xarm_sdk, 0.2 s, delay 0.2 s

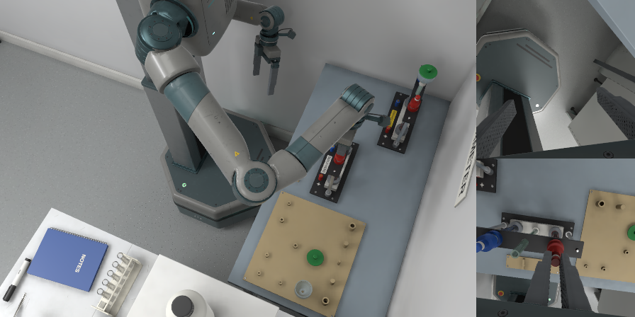R 578 -151 1036, 0 0 -100, 0 -100 0, 14. L 200 116 837, 3 -39 -92, 71 -64 29, 128. Base. Camera 635 -850 2309, -24 38 -89, 91 41 -6
right.set_servo_cartesian([577.8, -151.1, 1036.2, 179.8, 0.0, 0.2])
right.set_gripper_position(91)
left.set_servo_cartesian([199.6, 116.5, 837.0, 162.4, 14.7, 43.1])
left.set_gripper_position(850)
base.move(0.0, 0.0, 0.0)

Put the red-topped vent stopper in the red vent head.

right.set_servo_cartesian([577.8, -150.5, 1012.4, 179.9, 0.0, 0.2])
right.set_gripper_position(0)
left.set_servo_cartesian([199.3, 116.6, 837.1, 162.4, 14.7, 43.1])
base.move(0.0, -0.1, 0.0)
